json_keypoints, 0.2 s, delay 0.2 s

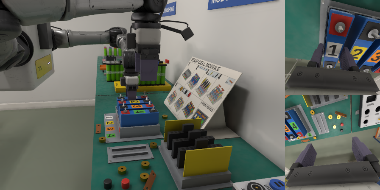R 451 -395 1056, 0 0 -100, 0 -100 0, 94. L 452 -6 854, 0 0 -100, 5 -100 0, 46. Base. Camera 367 -904 1164, 15 94 -32, 99 -15 2
{"right": {"points": [451.5, -394.8, 1176.3, 451.4, -337.9, 1056.3, 451.3, -451.9, 1056.3]}, "left": {"points": [452.3, -5.9, 973.7, 453.6, -38.7, 853.7, 450.3, 27.2, 853.8]}, "base": [0.0, 0.0, 0.000]}

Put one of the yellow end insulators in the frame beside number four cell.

{"right": {"points": [520.6, -349.7, 1134.2, 519.3, -316.3, 1014.2, 521.1, -383.5, 1014.3]}, "left": {"points": [453.0, 9.9, 1044.7, 454.0, -22.9, 924.7, 451.8, 43.0, 924.7]}}
